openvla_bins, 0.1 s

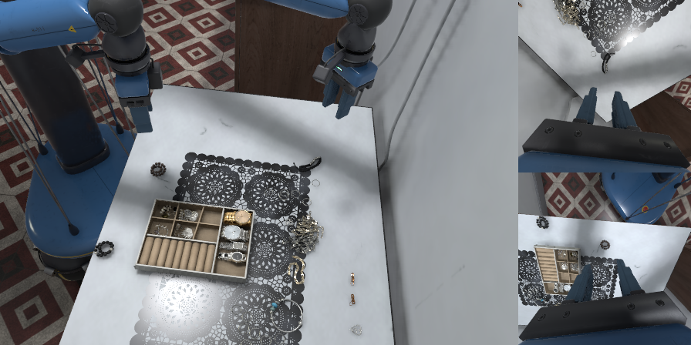R -220 -108 755, -6 58 81, -16 -81 57, 44. L 156 -136 803, -6 58 81, -59 -68 44, 30. Camera 745, 6 -58 -81

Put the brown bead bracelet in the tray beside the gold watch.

127 133 135 128 128 128 120 127 133 135 128 128 128 81
